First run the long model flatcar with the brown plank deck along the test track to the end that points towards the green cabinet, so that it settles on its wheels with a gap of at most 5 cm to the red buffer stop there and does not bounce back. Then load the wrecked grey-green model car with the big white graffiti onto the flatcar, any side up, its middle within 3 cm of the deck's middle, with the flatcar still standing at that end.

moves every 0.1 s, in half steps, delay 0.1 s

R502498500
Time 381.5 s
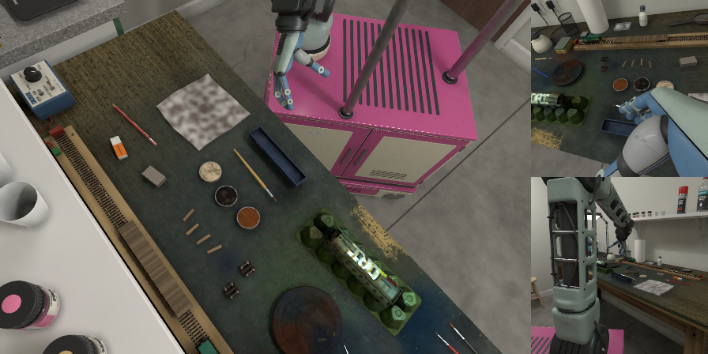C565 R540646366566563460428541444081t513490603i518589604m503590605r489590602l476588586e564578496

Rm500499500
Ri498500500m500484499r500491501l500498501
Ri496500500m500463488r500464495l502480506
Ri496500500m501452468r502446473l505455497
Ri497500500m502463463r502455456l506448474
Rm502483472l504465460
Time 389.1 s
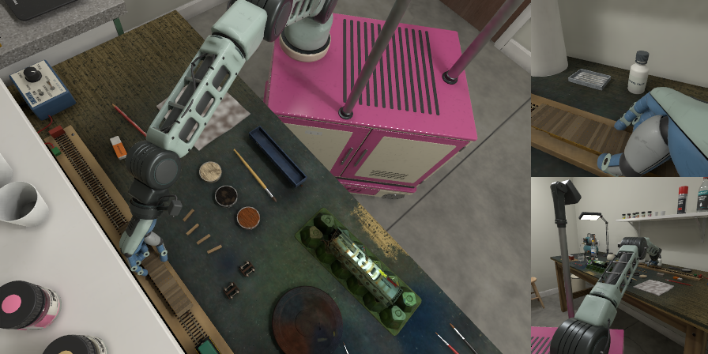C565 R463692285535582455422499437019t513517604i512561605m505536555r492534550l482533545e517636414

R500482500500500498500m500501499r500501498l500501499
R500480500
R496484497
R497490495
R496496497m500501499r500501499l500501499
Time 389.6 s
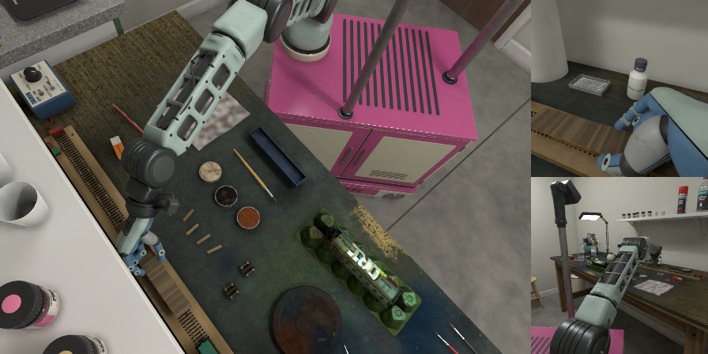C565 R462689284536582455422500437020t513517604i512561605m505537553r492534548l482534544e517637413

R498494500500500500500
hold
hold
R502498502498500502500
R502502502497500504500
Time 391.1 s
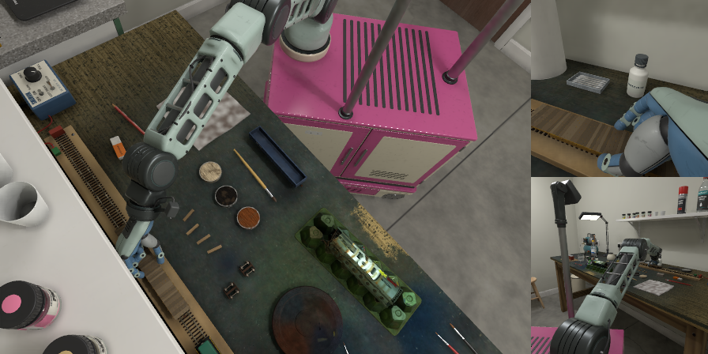C565 R462692284535582454423497437020t513517604i512561605m505538552r492535547l482535543e516638413

hold
R499498504
R497498506
R492498511
R487500520500502500500
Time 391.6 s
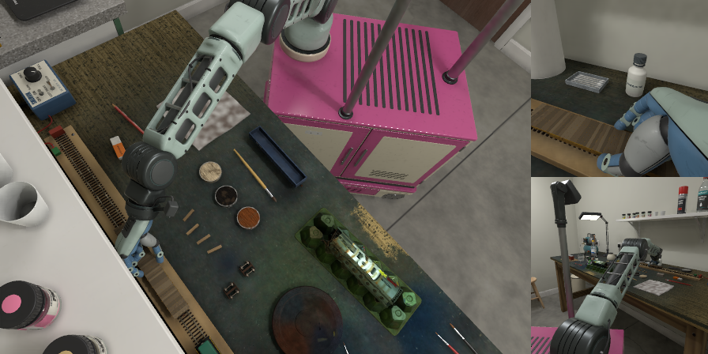C565 R461692284535582454423497437020t513517604i512561605m505538552r492535547l482535543e516638413

R479498531
R470498540
R462498549
R457498554
R455498558
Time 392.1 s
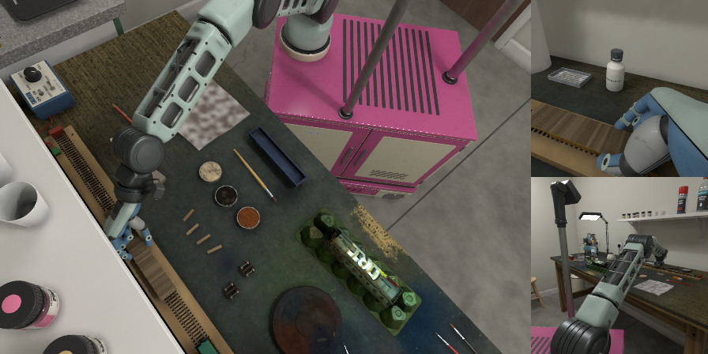C565 R453693294534582454422497437020t513517604i512561605m505538552r492535547l482535543e511633420

R454498560
R454498560
R457498558
R455498558
R454498560
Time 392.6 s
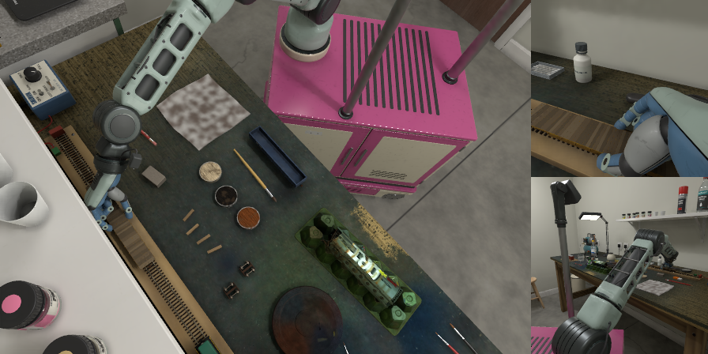C565 R440693310534582454422498437020t513517604i513561605m505538552r492535547l482535543e502627431

R454498560
R455498558
R455496558t499510498r499501499
R455498558
R460496552
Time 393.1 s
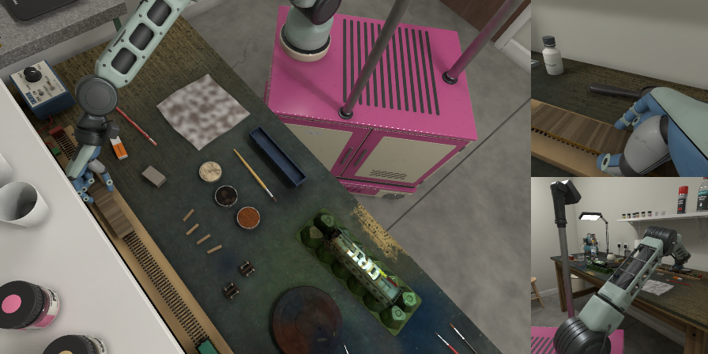C565 R427693326534582454422498437020t513517604i513561605m505538552r492536547l482535543e494625442

R462496547
R470498538
R477498531
R484498524
R489498517
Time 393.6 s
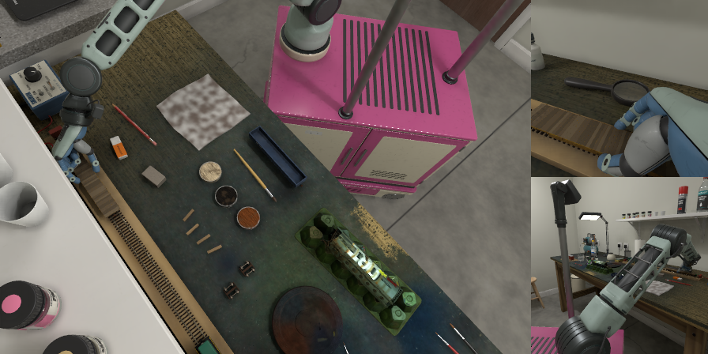C565 R419693337535582454422498437020t513517604i512561605m505538552r491536547l482535543e489624450

R495498509
hold
hold
hold
hold
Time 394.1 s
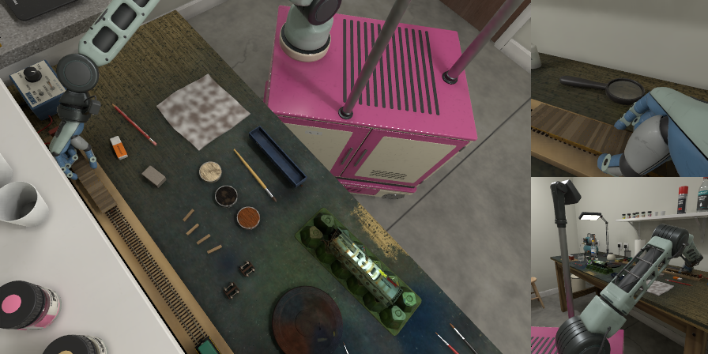C565 R417693338535582454422498437020t513517604i512561605m505538552r491536547l482535543e488624452

Rt500507499i501493499
Rt500502500i500498500
Rt500499500i500501500
Rt500498500i500502500
Rt500497500i500503500
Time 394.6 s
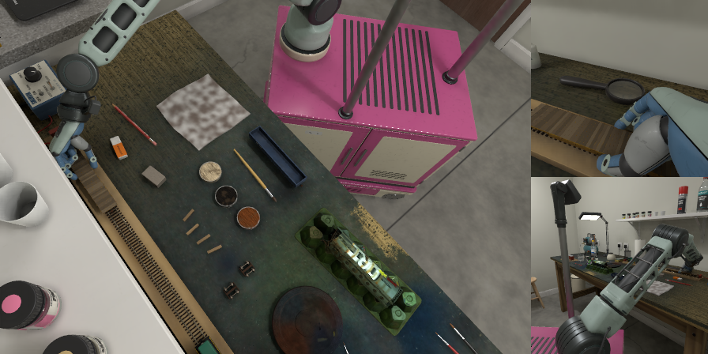C565 R417693338535582454422498437023t513515604i512562606m505538552r491536547l482535543e488624452

Rt500496500i500505500
Rt500493500i500507500m500499504r500500501l500500502
Rt500496500m500498506r500498505l501498504
Rm500500506r500499504l500499503
Rm500500505r500499506l501498504
Rm500500504l500499503
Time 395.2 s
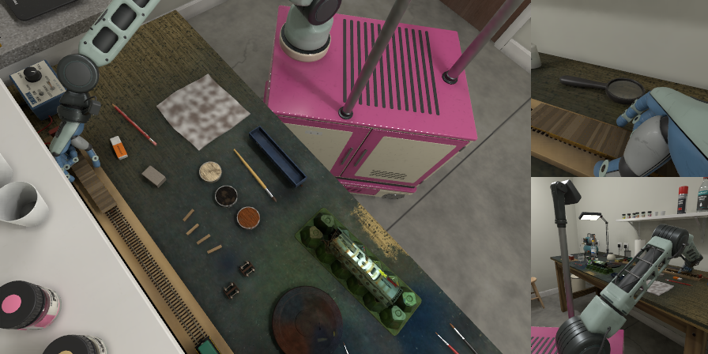C565 R417693338535582454422498437031t513509604i512570606m505537558r491534550l482534546e488624452

Rm500499503r500499504l501499503
Rr500500502
Rm500500501
Rr500500501l500500501
R502496500
R502488500
R504480501
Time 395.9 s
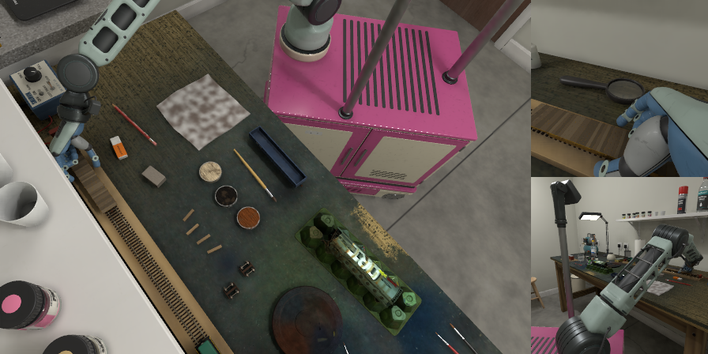C565 R417693338535582454422498437031t513509604i512570606m505537562r491534555l482533550e488624452

R510468500500500502500
R516460498500498502500t500494500i500505500
R531450493t500489500i500511500
R548444489498498502500
R568440482
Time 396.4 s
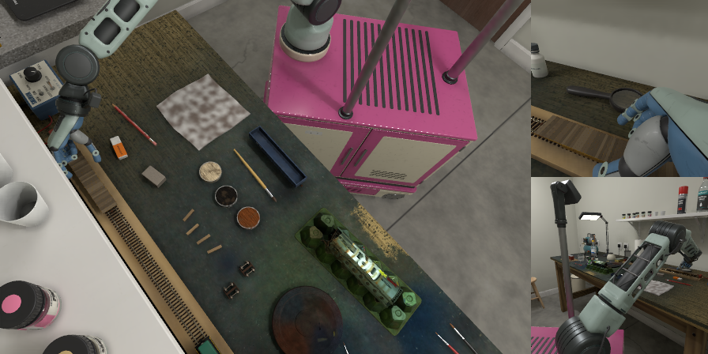C565 R420686338534582454422497437035t513507605i512572606m505537562r491534556l482533550e492620452

R578442480497498504500
R589450475495498503500
R593460476495496503500
R599468473495496503500
R604478471495496503500
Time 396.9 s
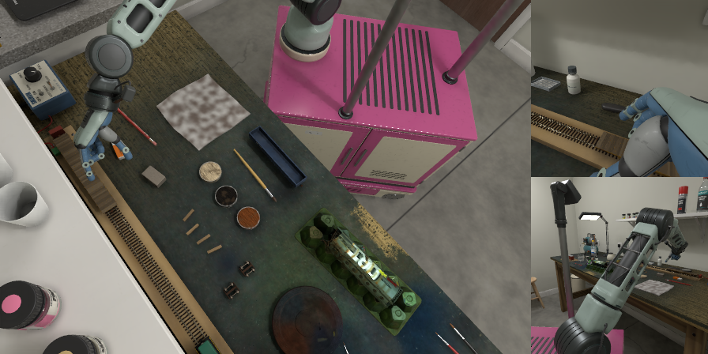C565 R442671331533581452424493435048t513498604i512581606m505537562r491534556l482533550e505608454

R606490472497498504500
R608496470497498504500
R610496470495496503500
R608498472495496503500
R608498470495496503500
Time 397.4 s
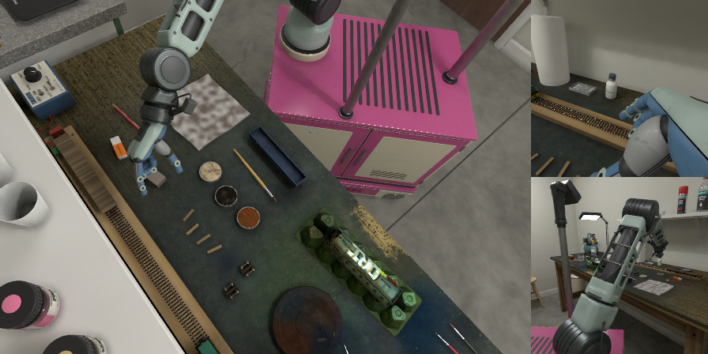C565 R469669322532581450426488434048t513498604i512581606m505537562r491534556l482533550e517601453

R606500470495496503500
R608498470495498503500
R608498472495498503500
R609498472495496503500
R606498472495496503500
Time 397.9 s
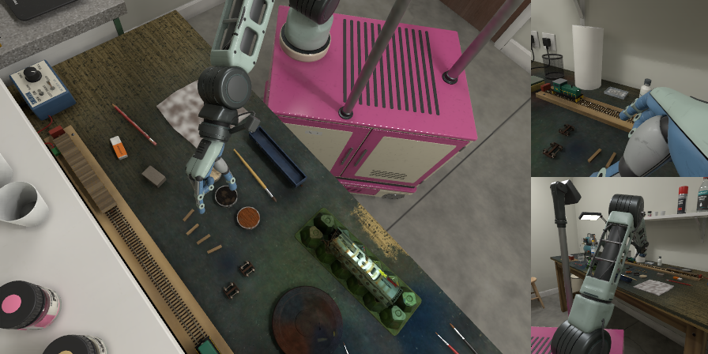C565 R498669313531579448429483432048t513498604i512581606m505537562r491534556l482533550e530597450

R608500470495496503500
R608498470495498503500
R606498472495498503500
R608498472495496503500
R606500472497496504500
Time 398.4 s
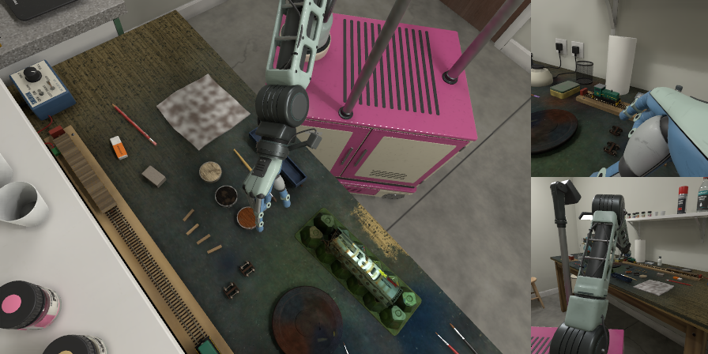C565 R526669305530578445431478431048t513498604i512581606m505537562r491534556l482533550e547595443

R608500470497496506500
R606502472495498505500
R599506473495498503500
R595512474495496503500
R587514477495496503500
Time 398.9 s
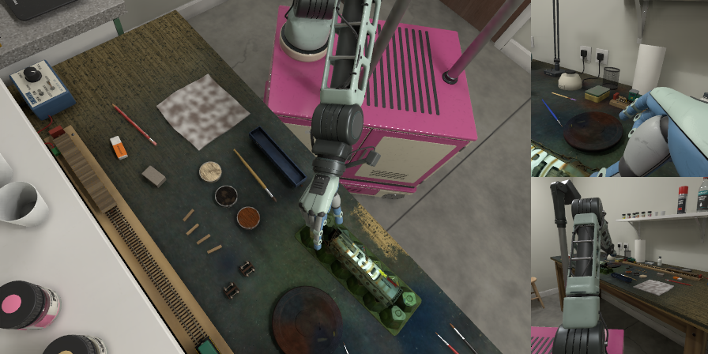C565 R554670296529578444435473429048t513498604i512581606m505537562r491534556l482533550e567598437

R574516481495498503500e535516481
R563516483495498503500e527514484
R542512490
R530508492498498502500
R514502498
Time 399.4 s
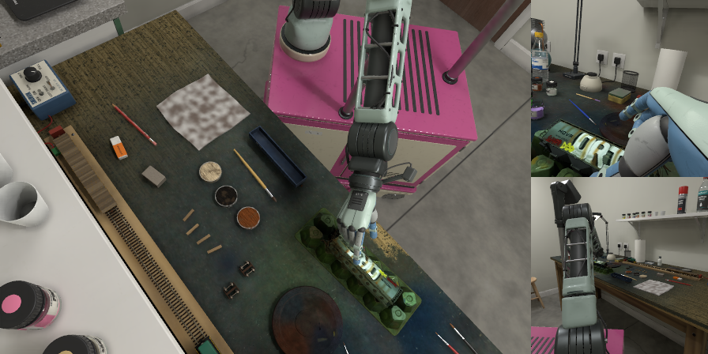C565 R572674291528576442437469429048t513498604i512581606m505537562r491534556l482533550e577602432

hold
hold
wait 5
R500498500
Rt500499500i501502500m500500505r500500501
Rt500496500i503504499m499503519r500499513l501498505
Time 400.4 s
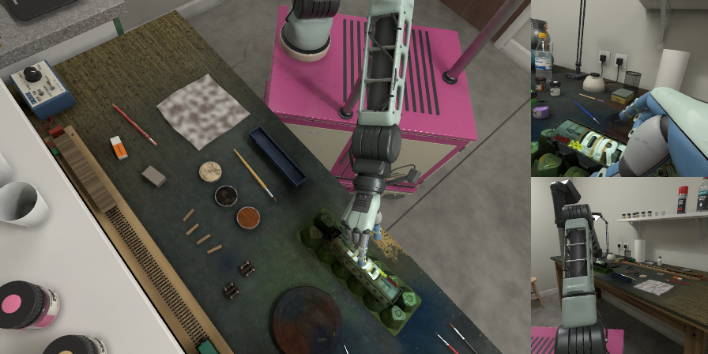C565 R574675290528576441438468429048t513498604i512581606m505537562r491534556l482533550e578602431

R502498502t500493499i504507499m498521537r499510535l501502523
Rt500493499i504507499m498543538r497540545l497523539
Rt500495499m499550524r498552534l493551532
Rm500530508r499546513l492549516
Rm500517500r500522500l497532499
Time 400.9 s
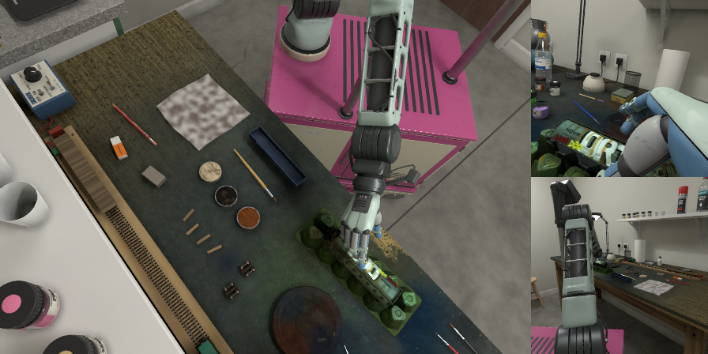C565 R574675290528576441438468429077t512490603i517588604m503573606r489564602l479551590e577602431

Rr500511498l501512495
R502498500t500504501i500495500m500497499r500497499l501500500
R501502494502500498500m500497499r500496500e497506493
R500506486505500495500t500507501m500496499e498510486
R499512482505502495500t500507500m500495500r500496500e499516480
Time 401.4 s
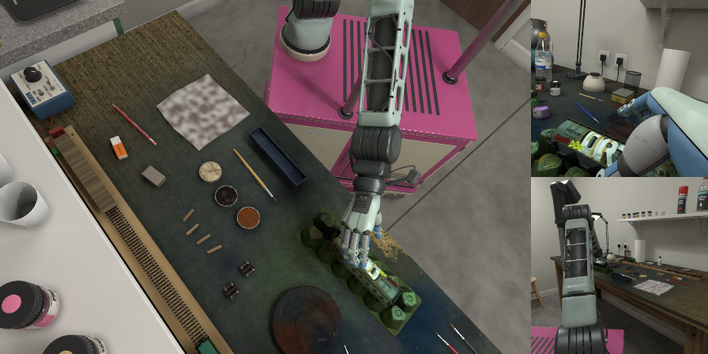C565 R574675290528576442438469428078t513492604i517582606m503584605r489584602l477581589e577603431

R501518482503500494500t500505500e497518479
R498522486503500496500i501503498e491516478
R496526489502500498500t500503500i501505498e485514479
R495526493t500508501i500502499m500498500
R497522495t500505500i500500498m500495500r500495500l501496502
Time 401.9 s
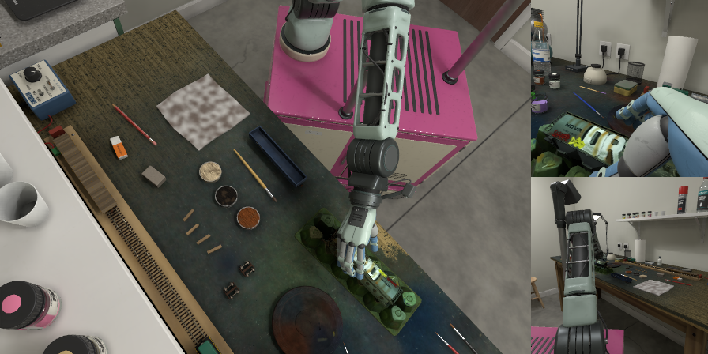C565 R573681285531577444436474428068t513499604i517579607m503579605r489580602l476581590e576607425

R496518497t500505500i500496498m500495500
R498510498m500495500r500495500
R500504500t500503500i500493499m500495500r500495500l500496501
Rt500505500i500501500m500498500l500496501
Rt500502500i500496500m500498500r500497500
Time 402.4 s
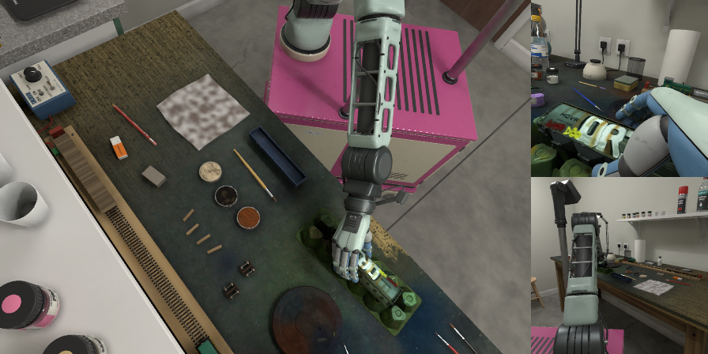C565 R572686284531577444436474428055t513506605i517575605m503573605r489574602l477576591e572609423

Rt500503500r500494500l500494500
Rt500507500i500493500m500497500
Rt500504500i500495500m500495500r500495500
Rt500504500i500495500m500495500r500495500l500496500
Rt500498500i500495500m500495500r500495500l500495500
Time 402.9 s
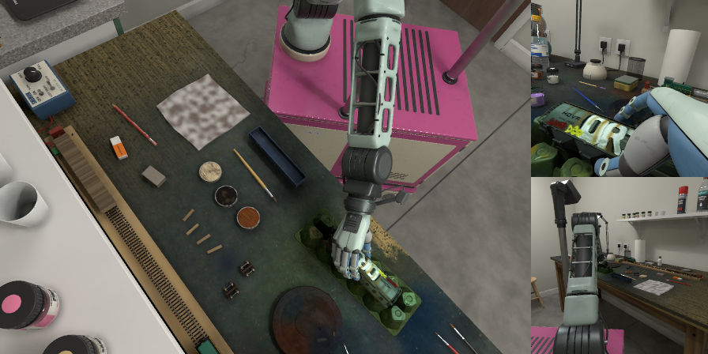C565 R572686284531577444436474428044t513513605i517569605m503569605r489567602l477568592e572609423

Ri500495500m500495500r500495500
Ri500501500m500495500r501500500l500496500
Rm500495500r500501500l500495500
Rt500503500i500499500m500500499r500499500l500497500
Rt500508499i500495499m500499499r500499500l500499500
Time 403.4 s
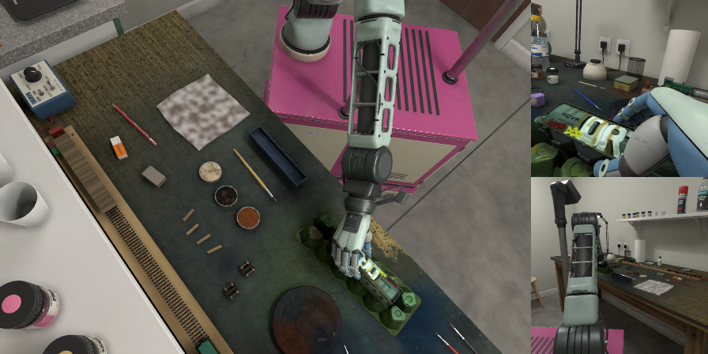C565 R572686284531577444436474428043t513509605i517567605m503563606r490564602l477562592e572609423

Rt500513498i500492499m500498499
Rt500513498i500493499r500498500
Rt500513499m500495500l500499500
R500496502i500493499m500495499
Rt500512499r500498499
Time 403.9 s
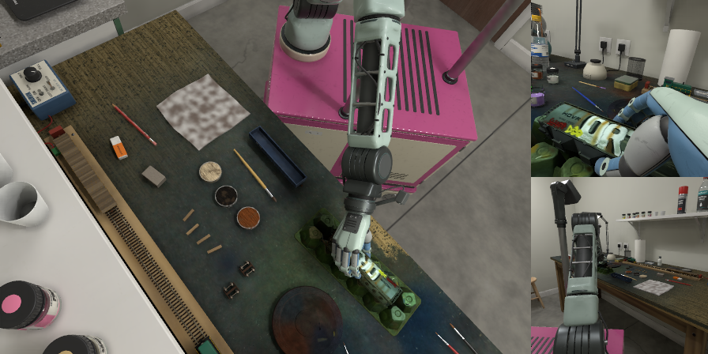C565 R572686284531577444436474428039t513512605i517564605m503563605r490562602l477561592e572609423

hold
hold
R502490502
R502484502
R500474502
R495468503
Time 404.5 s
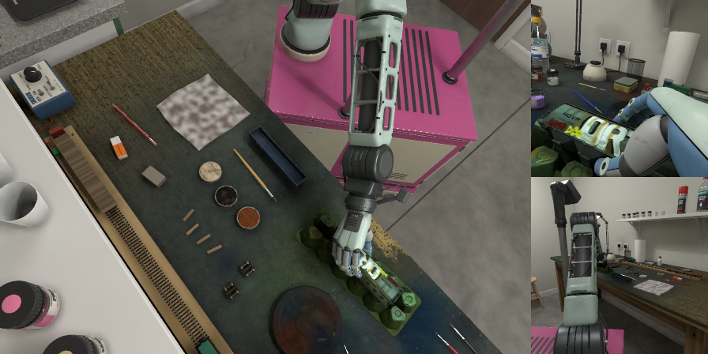C565 R572684284531577444436474428039t513512605i517564605m503563605r490562602l477561592e573608423

R485458508
R472452512
R453448517500502498500
R440450523
R423456529502502498500
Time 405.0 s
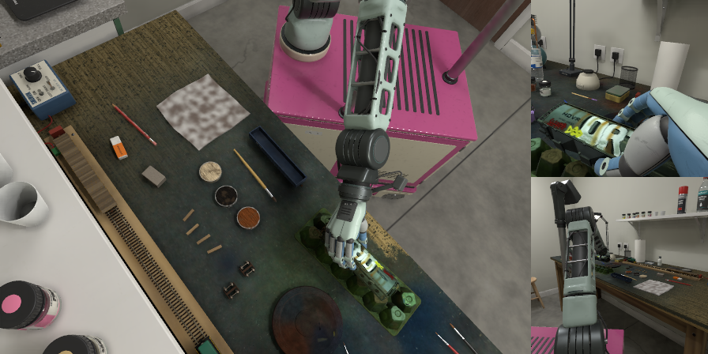C565 R564672287532577444435475428039t513512605i517564605m503563605r490562602l477561592e575604428

R410464533
R406474534502500498500
R401484535
R401492535502500498500
R399498535502502498500t499512498r500499500l501499500
